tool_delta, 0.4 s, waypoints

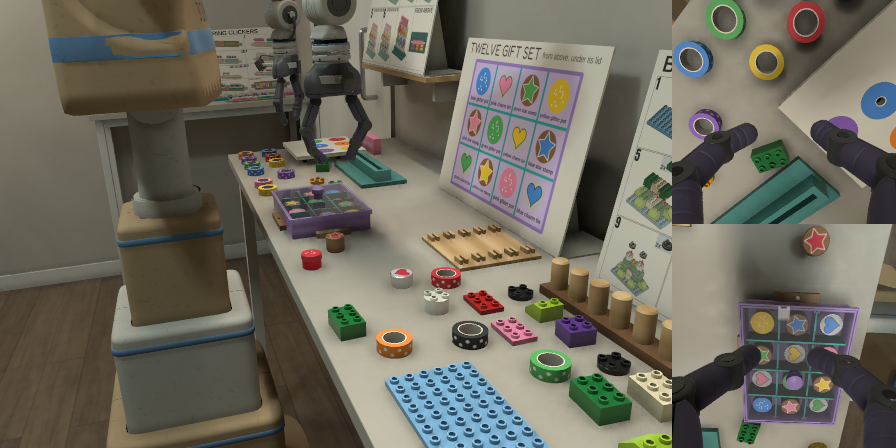R -10 226 1002, 0 100 0, -96 0 -27, 33, tips 0 -25 146, 0 25 146. L -123 242 1500, 0 100 0, 44 0 90, 38, tips 0 27 146, 0 -27 147. Base. Camera 363, -2 33 94, 100 5 0

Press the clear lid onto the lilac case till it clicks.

R596480500500500500501t500500500i500500500 L500500500500500500501t500499500i500500500
